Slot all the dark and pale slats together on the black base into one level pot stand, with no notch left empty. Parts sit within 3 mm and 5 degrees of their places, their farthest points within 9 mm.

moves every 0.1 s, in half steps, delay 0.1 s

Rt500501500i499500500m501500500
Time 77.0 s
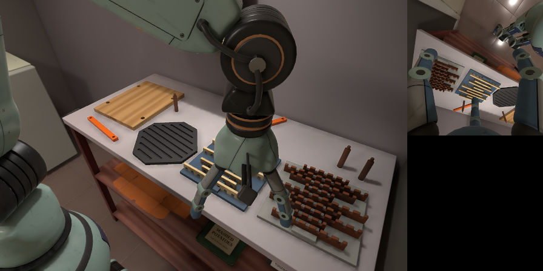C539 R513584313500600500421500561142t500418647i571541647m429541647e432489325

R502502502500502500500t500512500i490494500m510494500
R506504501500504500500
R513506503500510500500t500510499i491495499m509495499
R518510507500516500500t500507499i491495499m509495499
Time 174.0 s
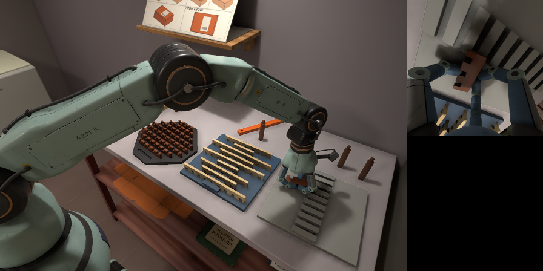C539 R567648367510599490444497417022t500466633i512507632m493507634e487546350

R500504500i497498498
Ri499499499
hold
hold
R500494500500500500500
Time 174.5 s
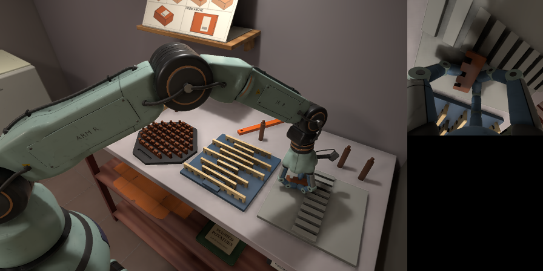C539 R567648367510599490444497417019t500467633i509506631m495507632e487546350

R500486500
R500482500
R500482500
R500482500t500505498m501495498
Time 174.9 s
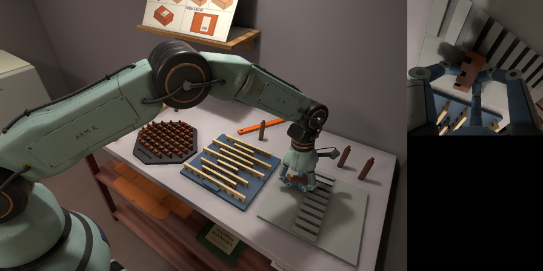C539 R567646367510599490444498417019t500466634i509506631m495507632e486545350

R500482500
R500490500
R500496500
Ri500498500
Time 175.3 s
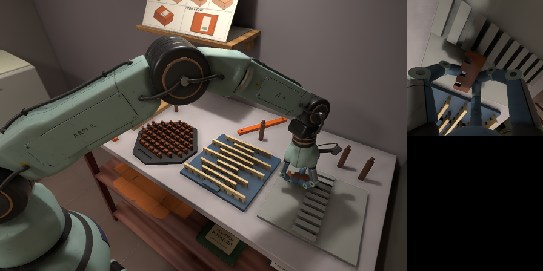C539 R567642367510599490444498417019t500466634i509506631m494506632e485543349

hold
R500500498
R494500491
R484502481500502502500
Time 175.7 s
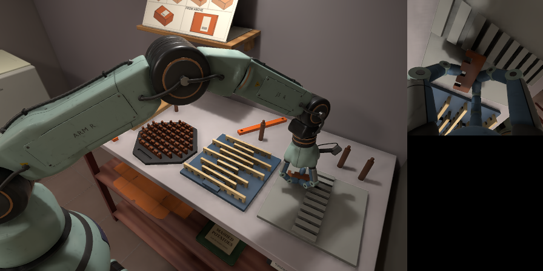C539 R567642366510599490444497417019t500466634i509505631m495506632e485542349

R470502465503504504500
R457504450505504505500
R446502438507506505500t500506498m500495499
R438504427507508507500
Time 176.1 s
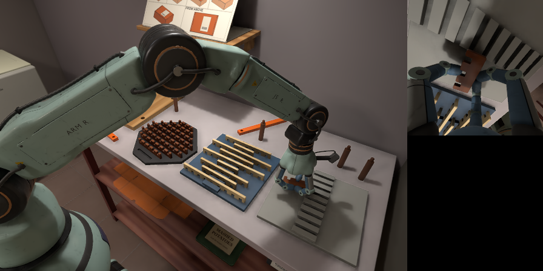C539 R560643358507599493442498419019t500466634i509505631m494506632e482533344

R433504422506508507500
R436504425506506507500
R444504434506506507500
R451504443505506505500
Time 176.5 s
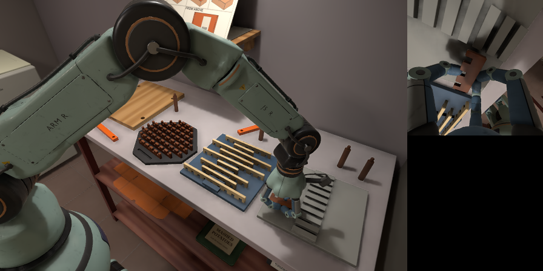C539 R547644343503600497438500422019t500466634i509505631m494506633e479525337

R465504460503504504500
R478502474503502504500
R492500489
hold
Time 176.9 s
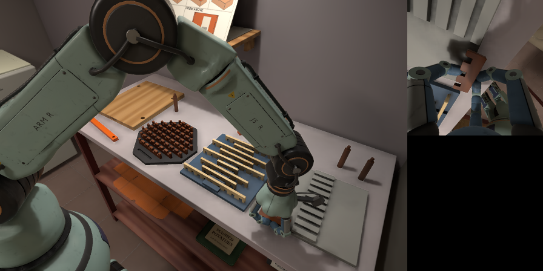C539 R539644334500600501435500424019t500466634i509505631m494506633e477520332

hold
R500502500
R500504500
R500508500
R502512500
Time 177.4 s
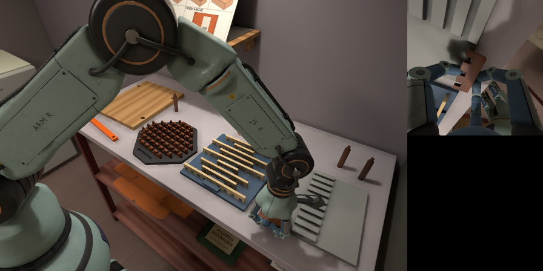C539 R539645333500600500435500424019t500466634i509505631m494506633e477521332

R502514500
R502512500
R500508500
R500506500t500504498i500499500m501496499
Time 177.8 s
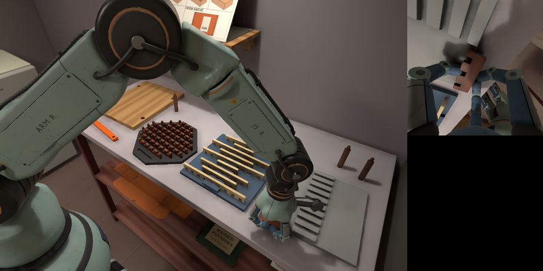C539 R539648333500600500435500424019t500466634i509505631m494506633e478523332

Rt500501500m500499500
Rt500499502i501500500m499500500
Rt500497505i503501500m497501500
Rt500494507i505502500m495502500
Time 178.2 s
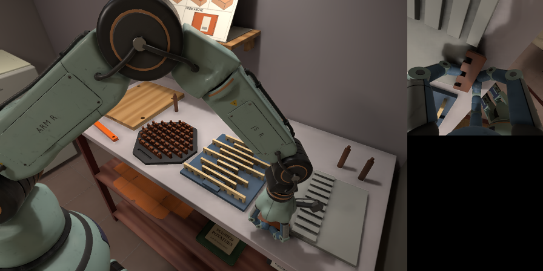C539 R539648333500600500436500424021t500466634i510506631m494508633e478523332

Rt500487512i523512505m475512501
Rt500484511i526514505m470513503
Rt500484509i518510504m478509503
Rt500483506i505503501m493502502
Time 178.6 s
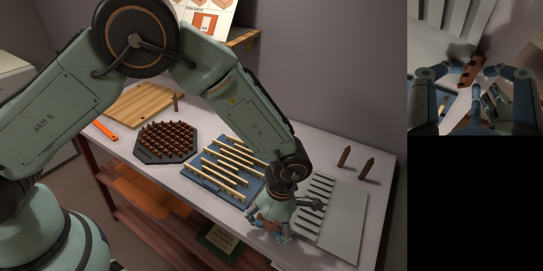C539 R539646333501600501436502423053t500466641i531517636m470518636e477521332

Rt500484504i498499501m501499501
Rt500484503m503498501
Rt500485502m502499500
Rt500485502i499500500
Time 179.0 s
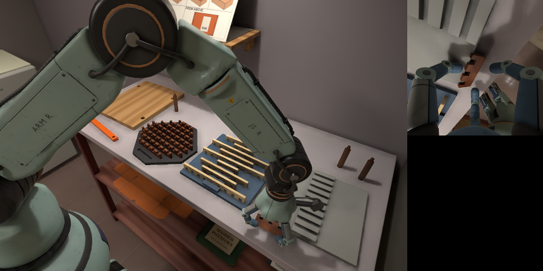C539 R539646333501600501436502423056t500466641i532518637m468518637e477521331

hold
Rt500484504
Rt500484504
Rt500483505
Rt500483505
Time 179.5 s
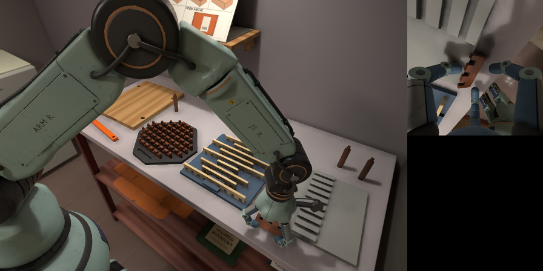C539 R539647333501600501436501423056t500464638i531518637m469518637e478522332

hold
R503510504498500500500t500483506
R501510504504490497500
R497508505511480492500
R495510503518482488500
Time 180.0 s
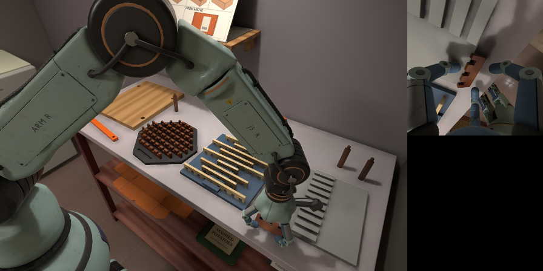C539 R539647333503600504440505421058t500461640i531518637m469518637e477521331

R494510501521492485500t500489503
R496510499521498485500t500495502
R497508495520500488500t500501501
R499506496513500491500t500506502
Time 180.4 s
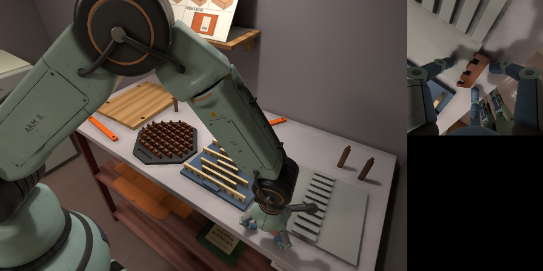C539 R538648333515597522446526420066t500449645i531518637m469518637e476519326

R500506498505500495500t500509499
R503504504t500510495
R504504507502500500500t500509494
R506504509t500506495
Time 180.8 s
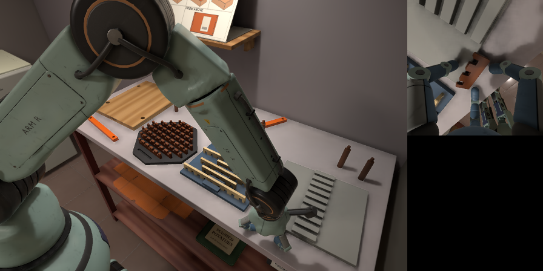C539 R539649334517596524447530421057t500461641i531518637m469518636e476519325

R506504511t500503496m500500501
R509504513t500501498
R506504511t500501498
R506504509m499500501
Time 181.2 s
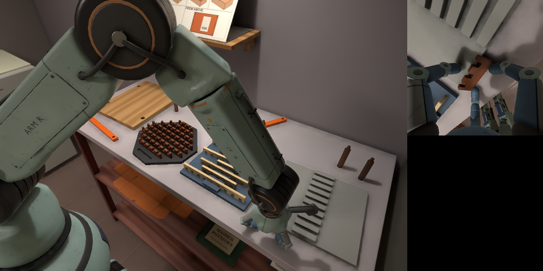C539 R540649336517595524447530421055t500464638i530518637m470518636e477519326

R506504509i501500501
R506504509
R506504509m498500502
R506504509i502500501
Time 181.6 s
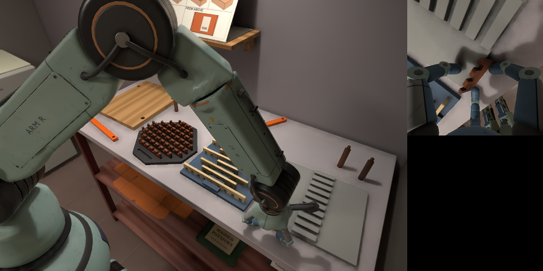C539 R541649337517595524447530421054t500464637i530518637m470518636e477520327

R506504507
Rm497501502
R503504505
hold
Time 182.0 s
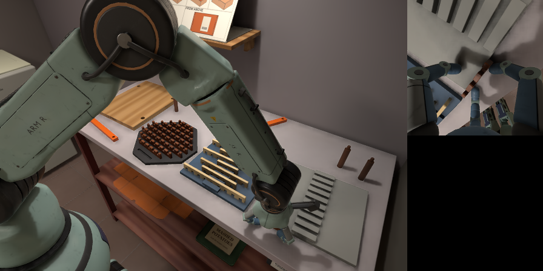C539 R542649338517596524447530421055t500464637i531518637m470518637e477520327

hold
hold
Ri502499501m496500502
hold
R500506502m496499502
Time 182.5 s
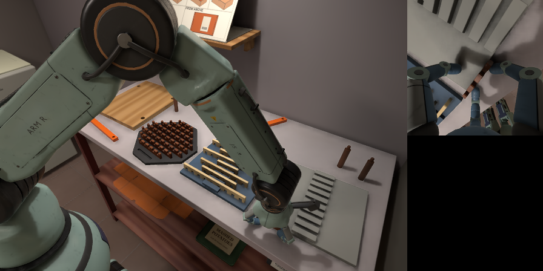C539 R542649338517596524447530421055t500464637i531518637m470518637e477520327

hold
R500504502i502499501m495500502
Rm495500502
R500504502
R500504500
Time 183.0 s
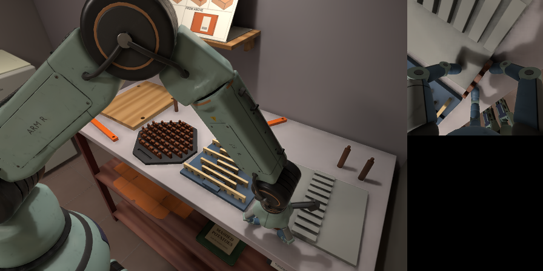C539 R542649338517595524447530421054t500465637i531518637m470517637e477520327

hold
Rm495501502
hold
R498504500
Rm495502502
R498502498i502501501
R498500498
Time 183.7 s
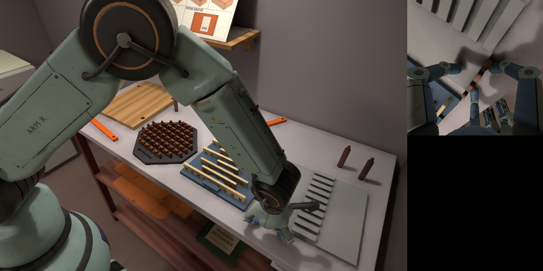C539 R541649338517595524447530421054t500464637i531516637m469516637e477520327

R497496496m496503502
R497488495i501502500m497503501
R497478495495500503500i499501499
R497470496489500508500i498500499m502500499
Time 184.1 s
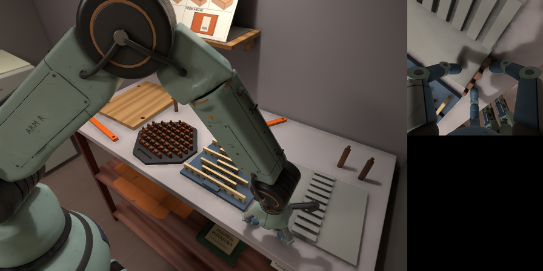C539 R541647337517596524447529421059t500465637i533518638m465519639e475518327

R498460502482500514500m504499498
R501452504477500517500
R503452504471502518500
R504458501471502518500
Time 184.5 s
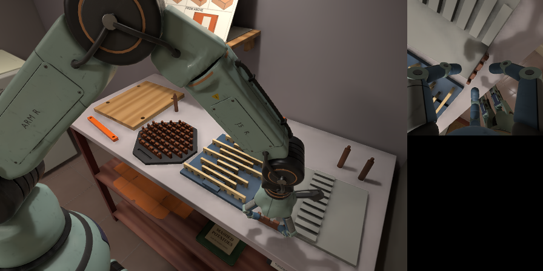C539 R540638337507599510445512418056t500465637i531518637m468518637e472515331

R502476500480500512500
hold
R500500498
hold
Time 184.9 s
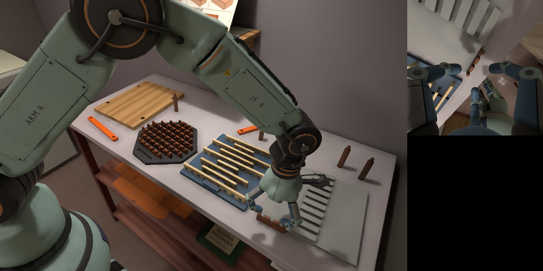C539 R540634336499600498444498417056t500465637i531518637m469518637e473516333

hold
Rt500494504i505503504m495503504
Rt500479510i518510510m483510510
Rt500464510i531518510m469518510
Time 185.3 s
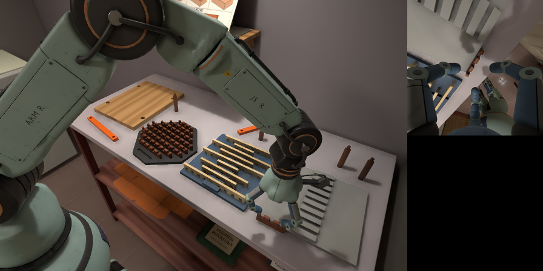C539 R540634336500600499444499417071t500456642i538522642m462522642e473516333

Rt500466506i530517506m471517506
Rt500475500i522513500m478513500
hold
Rm495503499
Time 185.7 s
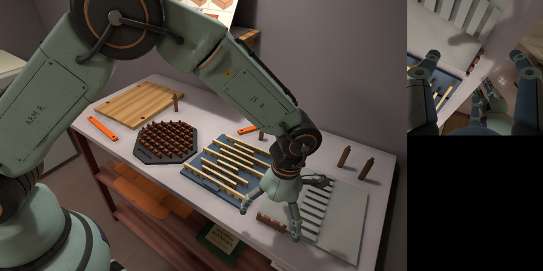C539 R540634336500600499444499417142t500419647i569540647m431540647e473516333

hold
hold
R500500500500496500500t500506500i496497500m505497500
R500500500500488500500t500513500i490494500m510494500
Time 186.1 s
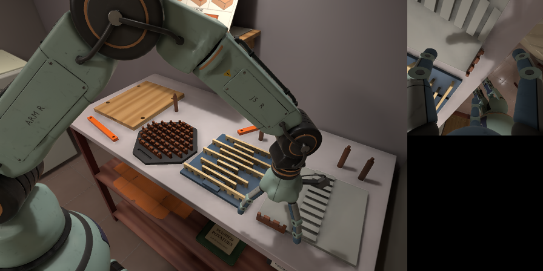C539 R540634336500600499445499417142t500420647i569540647m430540647e473516333

R500500500500478500500m510494500
R500500502500468500500t500509499i492495499m509495499
R500500502500458500500t500506499i491495499m509495499
R500500500500454500500t500505500i491495500m510494500
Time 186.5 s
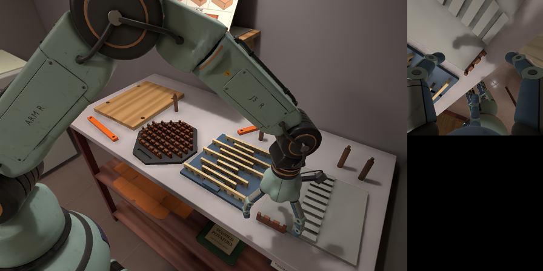C539 R541634336500600498465499406115t500434646i557532647m444533646e472516333

R500500500500452500500t500505500i490495500m511494500
R500500500500452500500t500507500i490494500m511494500
R500500500500452500500t500508500i490494500m510494500
R500502500500452500500t500508500i490494500m510494500
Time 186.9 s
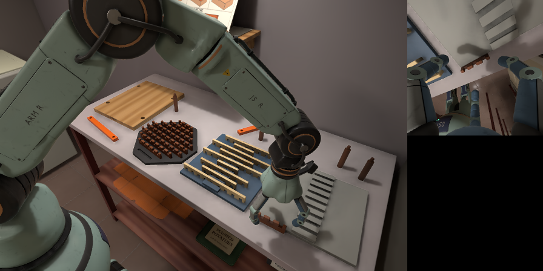C539 R541634336501600499502498400091t500442646i545526647m456525646e472516333

R500502502502452500500t500508500i490494500m510494500
R500500502502452502500t500509500i490494500m510494500
R500500500500452500500t500509500i489494500m510494500
R500500500500452500500t500512500i489494500m510494500
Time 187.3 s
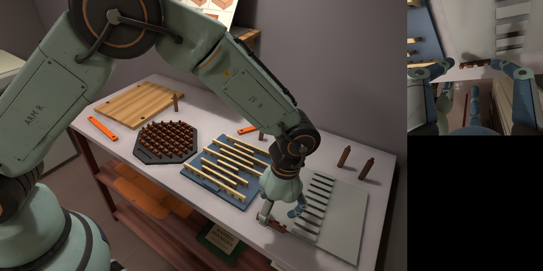C539 R541634337501600500537499407065t500452646i533519647m468518647e472516333

R500500500500452500500t500512500i489494500m510494500
R502500500500452500500t500512500i489494500m510494500
R502500500500452500500t500512500i489494500m511494500
R500500500500452500500t500512500i495497500m505497500
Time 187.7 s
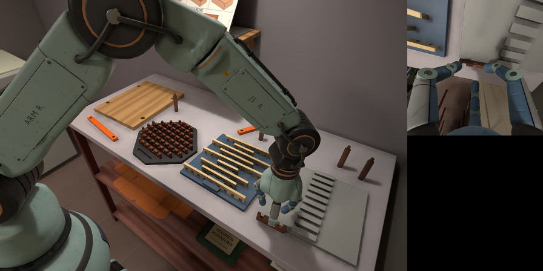C539 R541634337501600500568499427036t500468646i520512647m480511647e472516333

R500500500500450500500t500512500i495497500m505497500
R500500500500452500500t500509500i498499499m501499499
R500500500500452500500t500502499i493496498m507496498
R500500502500452500500t500504500i499499500m501499500
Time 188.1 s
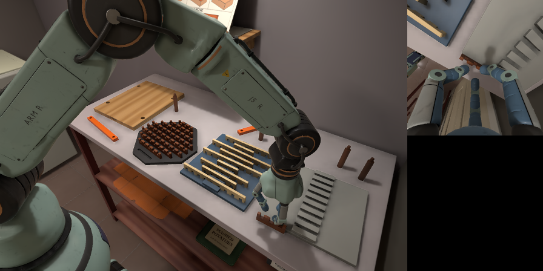C539 R541634337501600500590499457021t500479646i515509646m485509646e472516333

R500500502500452502500t500502499i497498499m502499499
R500502500500452502500t500506498i495497497m505497497
R502502500500452500500t500501500i499500500m501500500
R502500500500450500500t500502500i497498499m503498499
